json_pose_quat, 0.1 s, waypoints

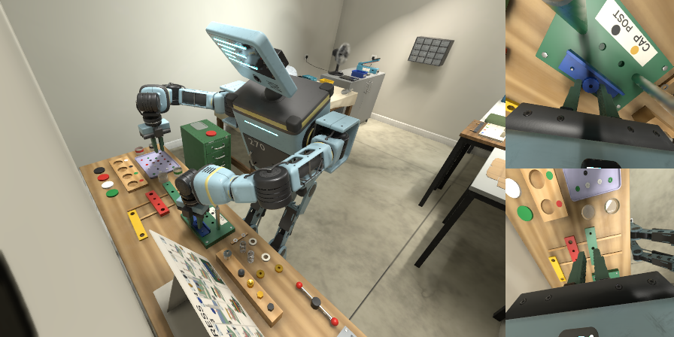R 416 -342 221, -1 -1 -100, -99 10 1, 15. L 471 -28 45, -2 0 -100, -33 94 1, 30. Base. Camera 804 539 761, -62 -54 -58, -68 73 5
{"right": {"position": [0.416, -0.342, 0.221], "rotation": [0.009, 0.670, -0.743, 0.001], "gripper": 0.015}, "left": {"position": [0.471, -0.028, 0.045], "rotation": [0.010, 0.168, -0.986, -0.002], "gripper": 0.030}, "base": [0.000, 0.000, 0.000]}

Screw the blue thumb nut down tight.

{"right": {"position": [0.415, -0.342, 0.221]}, "left": {"position": [0.471, -0.031, 0.045], "rotation": [0.011, -0.100, -0.995, 0.000], "gripper": 0.025}}
